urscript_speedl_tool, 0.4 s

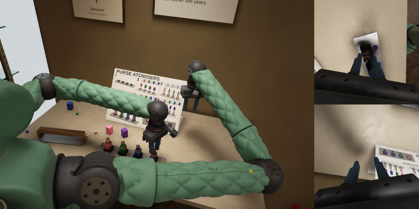R 203 606 915, 0 100 0, -99 0 -16, 40. L 31 706 718, 0 100 0, -69 0 -73, 25. Base. Camera 1638, 3 54 84, 100 -6 0

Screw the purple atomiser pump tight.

speedl(in_tool([0.000, 0.000, 0.000, 0.00, 0.00, 0.00]), a=5) # right
rq_move(162) # right
speedl(in_tool([-0.001, 0.000, -0.001, 0.01, 0.01, -1.94]), a=5) # left
rq_move(197) # left
set_base([0.000, 0.000, 0.000])
